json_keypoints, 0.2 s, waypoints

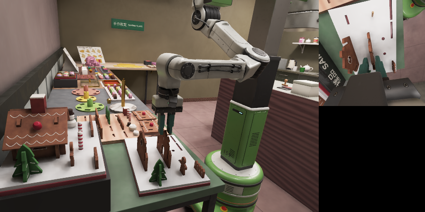R 650 321 113, -1 0 -100, -100 9 1, 21. Base. Camera 927 888 404, -38 -87 -31, -92 38 7
{"arm": {"points": [651.7, 321.6, 233.4, 670.8, 319.5, 113.2, 630.0, 323.0, 113.7]}, "base": [0.0, 0.0, 0.000]}

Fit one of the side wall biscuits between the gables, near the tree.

{"arm": {"points": [670.4, 296.2, 255.5, 689.3, 294.1, 135.3, 648.5, 297.4, 135.8]}}
